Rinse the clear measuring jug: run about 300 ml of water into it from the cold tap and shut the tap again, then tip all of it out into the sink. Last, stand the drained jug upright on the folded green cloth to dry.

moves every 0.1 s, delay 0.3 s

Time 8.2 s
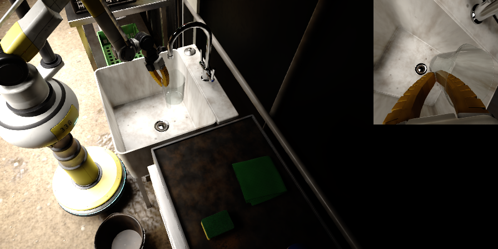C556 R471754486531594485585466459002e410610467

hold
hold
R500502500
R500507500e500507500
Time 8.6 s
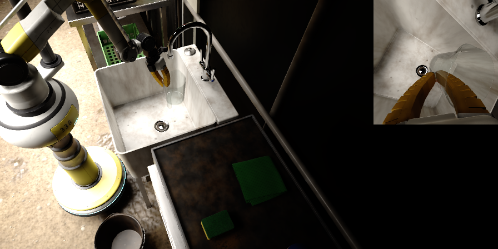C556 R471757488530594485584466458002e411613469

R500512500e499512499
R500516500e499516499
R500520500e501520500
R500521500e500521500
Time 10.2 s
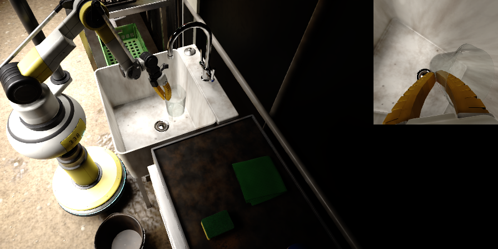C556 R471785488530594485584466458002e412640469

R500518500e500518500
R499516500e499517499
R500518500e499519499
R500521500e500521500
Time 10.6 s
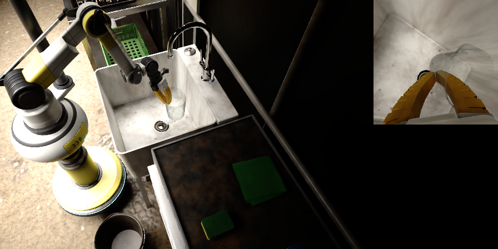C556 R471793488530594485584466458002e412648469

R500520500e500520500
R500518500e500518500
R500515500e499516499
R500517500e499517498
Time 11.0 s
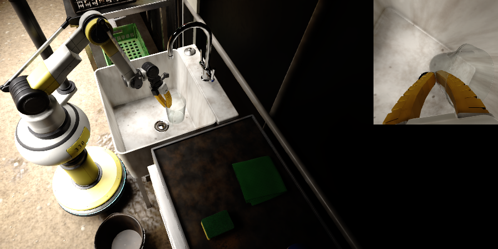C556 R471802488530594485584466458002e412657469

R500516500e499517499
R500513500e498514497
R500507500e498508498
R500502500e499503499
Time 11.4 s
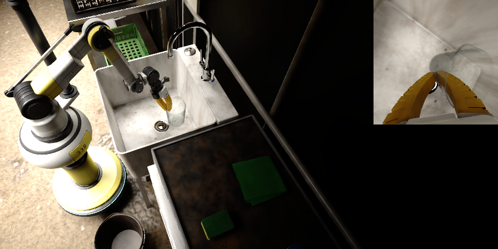C556 R471810488530594485584466458002e412665469

hold
hold
hold
R500502500
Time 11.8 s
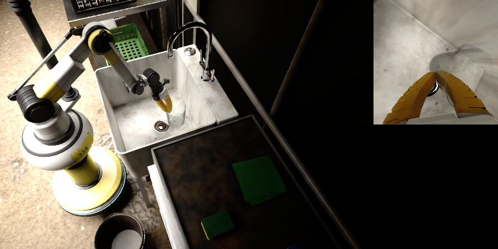C556 R471812488530594485584466458002e411669469

R500504500
R500505500
R500500500
R500499500
hold
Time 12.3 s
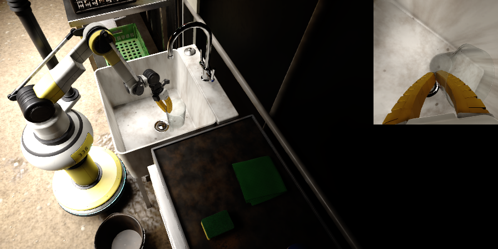C556 R471813488530594485584466458002e411669469

hold
hold
hold
R500500500500500499540
R500500500500500500540
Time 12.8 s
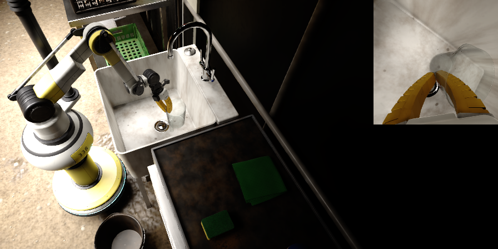C556 R471813488530594485584466458002e411669469

R500500500500500500540
R500500500500500500540
R499500500500500500529
hold
R500500500
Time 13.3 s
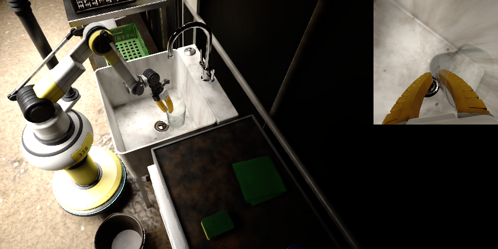C556 R471813488531594485584466458032e411669469

R499494500
R498485501
R496475502
R495467503
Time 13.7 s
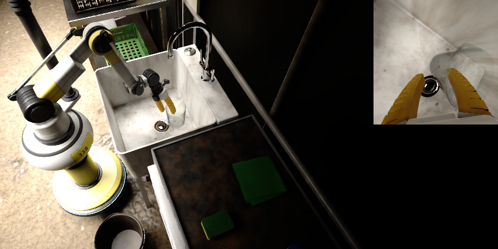C556 R471813488531594485584466458061e411669469

R494459503
R493454503
R494453493503495499500
R497455478506487498489
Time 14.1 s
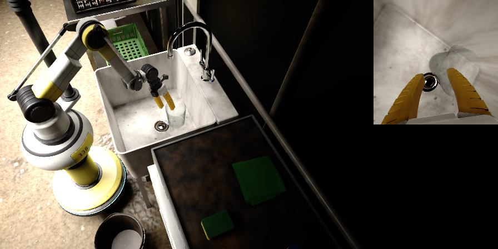C556 R470803488530594485584466458061e406660467

R501458466509482497500
R504459462510480497500
R508457462509480497500
R512455464509482497500
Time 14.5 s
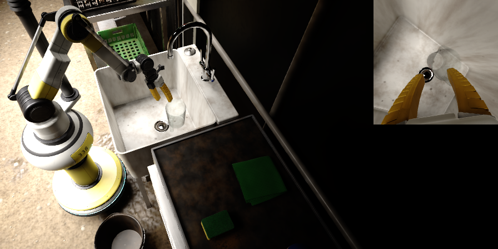C556 R467782485532594492588467465061e395643456

R516454469508484498500
R519453472507486498500
R523452476506488497500
R526453481505490497500
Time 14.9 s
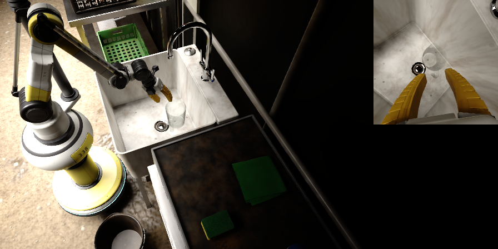C556 R470763469534593515594468487051e383629435

R531453486504491498500
R536455493504492498500
R541459501504492498500
R545465509504492498500
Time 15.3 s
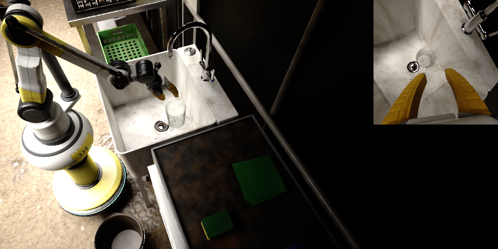C556 R479742458532590530594466501051e373624426

R549471517504493498500
R550478523504494498500
R547484526503495498500
R544489527503496498500
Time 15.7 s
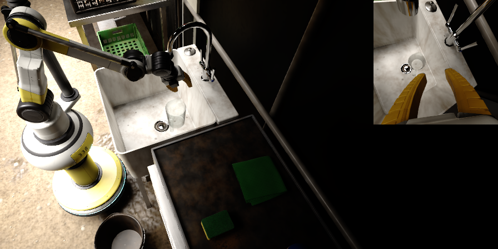C556 R496724458529588538593465511051e378625424

R538493525503496498500
R531496522502497499500
R524498518502498499500
R518499514
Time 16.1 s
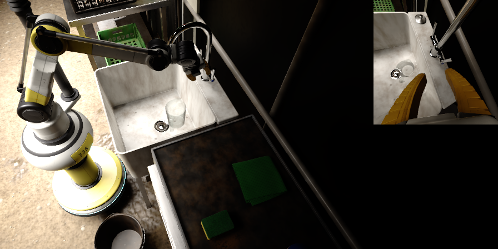C556 R516716469526586544591463517051e393633427

R512499508
R505500504
hold
hold
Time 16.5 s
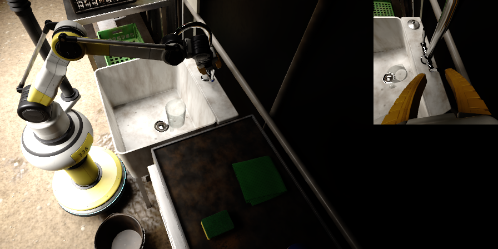C556 R527715476525585547590462520051e403641430

R501501501
R502506503
R503511505
R504514508500499500500
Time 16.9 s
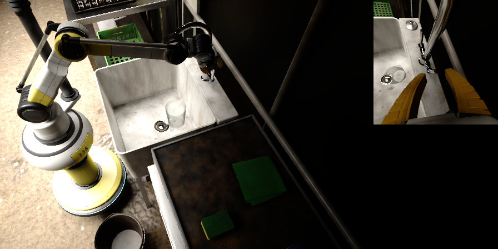C556 R528715477525585547590462520051e404642430

R504516509
R504515508
R503512506
R502510505
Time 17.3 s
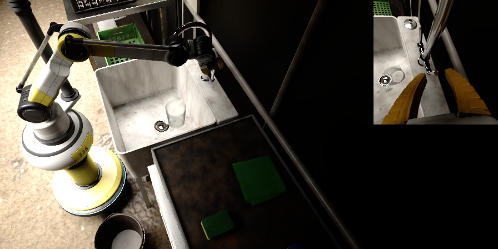C556 R530719480525584547590462520051e406644431

R502507504
hold
R500501500
R500500500500500500460
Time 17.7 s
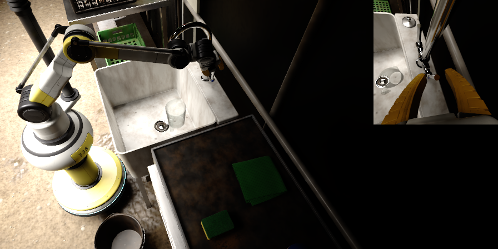C556 R531725483525584547590462520051e408646433

R500500500500500500460
R500500500500500500460
hold
hold
R500500500500500500465
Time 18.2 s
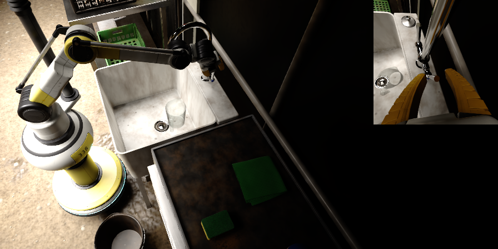C556 R531725483525584547590462520051e409647433

hold
hold
hold
hold
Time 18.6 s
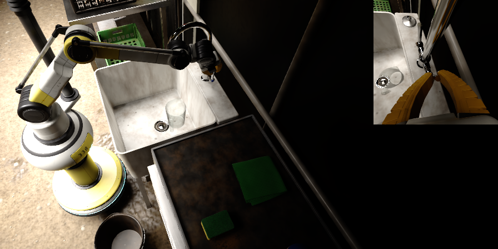C556 R531726483524585547590462521012e409647433

R496499498502500495500
R489500495503500492500
R482503492504500490500
R480506492505500489500
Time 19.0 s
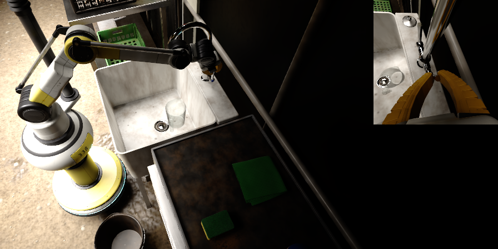C556 R531726483525585547590462521012e409647433

R479510492506500488500
R479514492506500488500
R482516493505500489500
R485516495504500491500
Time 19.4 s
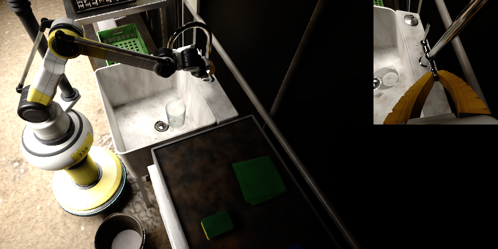C556 R524727480538576552583447518008e400638430

R490510497502500495500
hold
hold
hold
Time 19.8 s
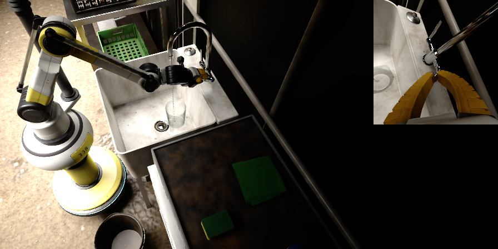C556 R518734477550565557573433512008e395635428

hold
hold
hold
hold
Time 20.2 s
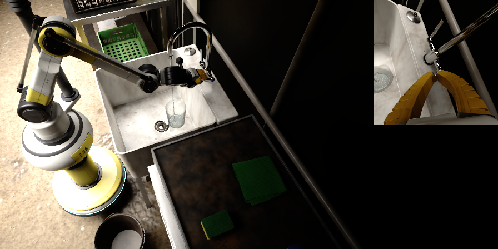C556 R517734477551565557573432512008e395635428

hold
hold
hold
hold
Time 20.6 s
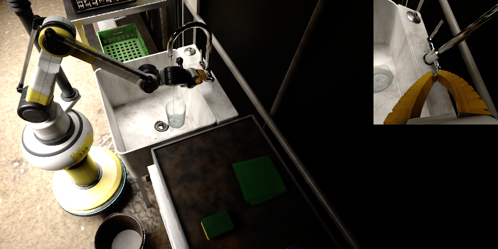C556 R517734477551565557573432512008e395635428

hold
hold
hold
hold
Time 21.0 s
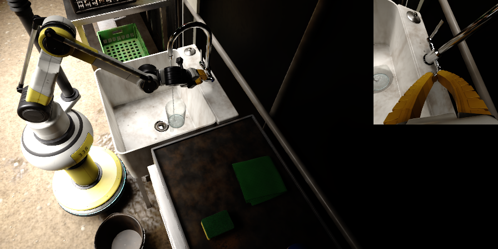C556 R517734477551565557573432512008e395635428

hold
hold
hold
hold
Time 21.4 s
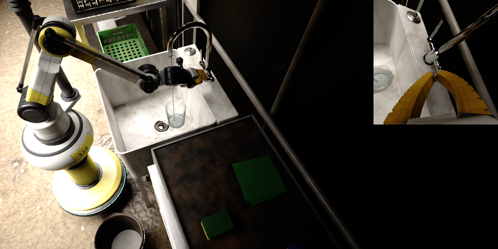C556 R517734477551565557573432512008e395635428

hold
hold
hold
hold
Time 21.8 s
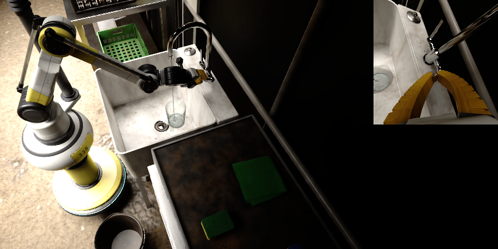C556 R517734477551565557573432513008e395635428

hold
hold
hold
hold
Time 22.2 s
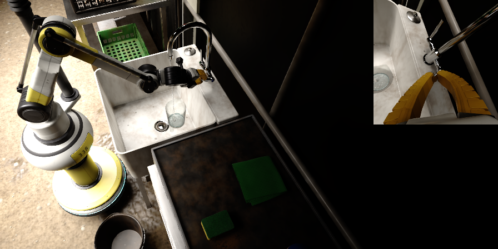C556 R517734477551565557573432513008e395635428

hold
hold
hold
hold
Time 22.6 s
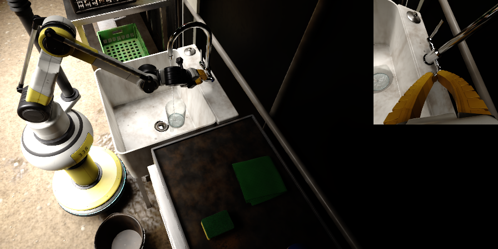C556 R517734477551565557573432513008e395635428

hold
hold
hold
hold
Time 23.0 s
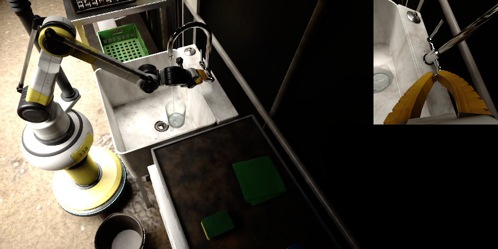C556 R517734477551565557573432513008e395635428

hold
hold
hold
hold
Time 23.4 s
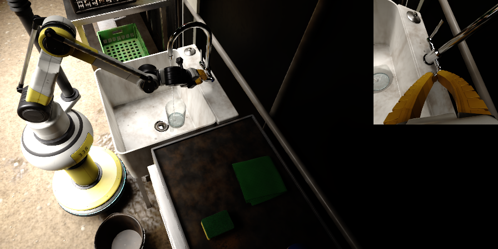C556 R517734477551565557573432513008e395635428

hold
hold
R498500500
R502494502498499506500
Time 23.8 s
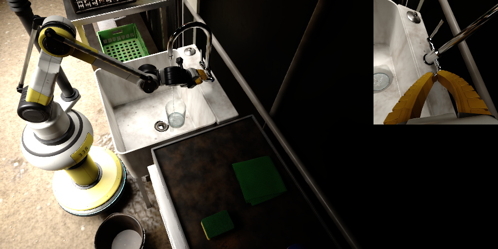C556 R517734477551565557573432513008e395635428

R507487504496499510500
R514484507496499511500
R518484509496500512500
R521487510495500512500
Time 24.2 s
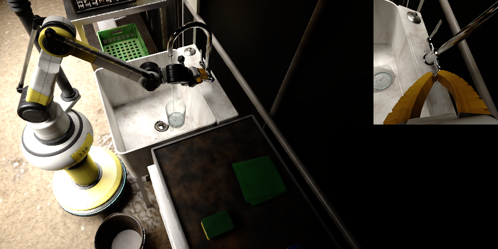C556 R518732477547569555576437514008e395635428

R522491511495499511500
R520495510497499509500
R518498509498500506500
R514499507
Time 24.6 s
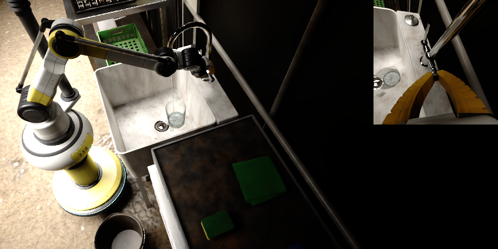C556 R524727480534579550586451518008e400639430

R511499506
hold
hold
hold
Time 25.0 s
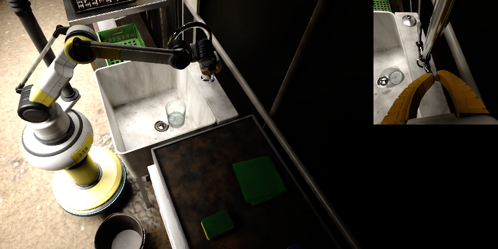C556 R531726483524585546591463521010e409647433

hold
R504499503501500499521
R502499502501500499535
hold
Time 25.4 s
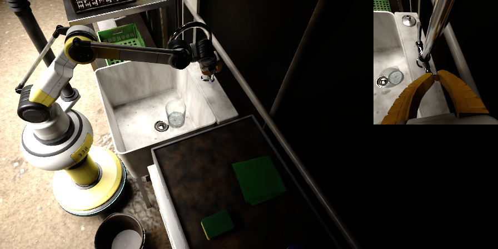C556 R531726483524585547590463521011e409647433

R502499502
hold
hold
hold
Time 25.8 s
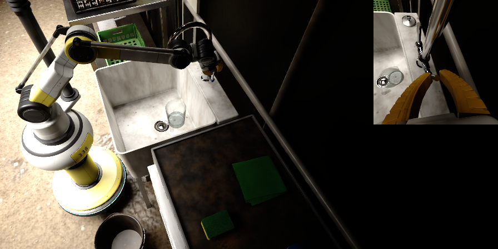C556 R531725483524585547590463521033e409647433

R500499500
R498495497
R496490493
R493483489
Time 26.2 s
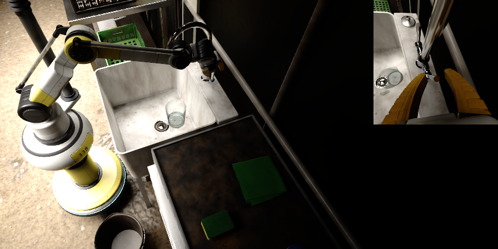C556 R532725483525585547590462520048e409647433

R490481486500501500513
R485490478499504500500
R480503469497507500500
R473514463495509501500
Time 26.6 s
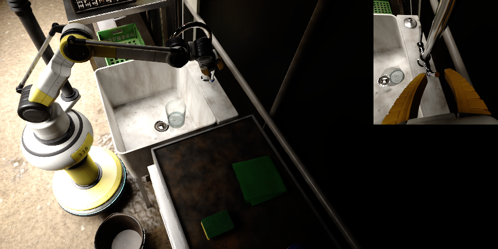C556 R529720480525585547590462520048e407644432

R467521463495509502500
R463526467495508502500
R461530472496507502500
R459535480497505501500
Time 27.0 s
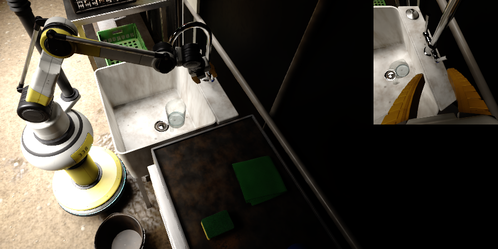C556 R519723466530587540592463512061e396636428

R460538488498503501500
R459541496
R461541502498501502500
R463541509497503502500
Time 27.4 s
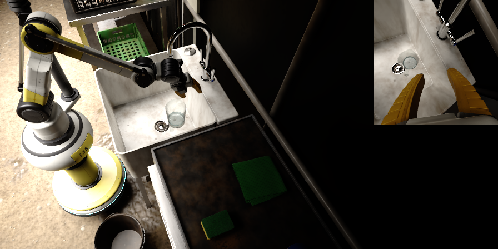C556 R502737455533588534593463504061e386629425

R465541516497505502500
R467542522495508503500
R472540527493512503500
R477538533492516503500
